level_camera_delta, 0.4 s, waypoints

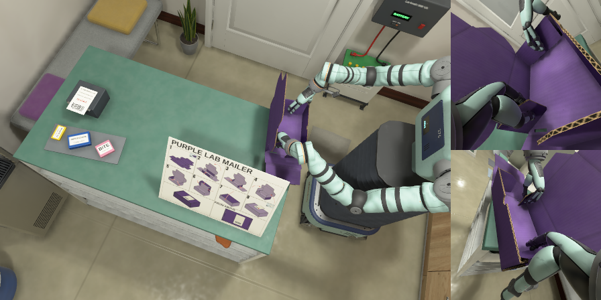R 421 1182 701, 7 100 5, -87 8 -48, 81, tips 13 -10 103, 18 89 104, 3 89 105. L 306 1186 517, -19 98 4, 38 10 -92, 0, tips 12 -34 103, 17 -43 105, 4 -43 105. Base. Camera 2101, 7 92 38, 100 -8 0

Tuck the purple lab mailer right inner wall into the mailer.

R488503508497473502474t500527504i500484503m500491501 L500511500500500499500t506470482i499520489m500512493 B500500500
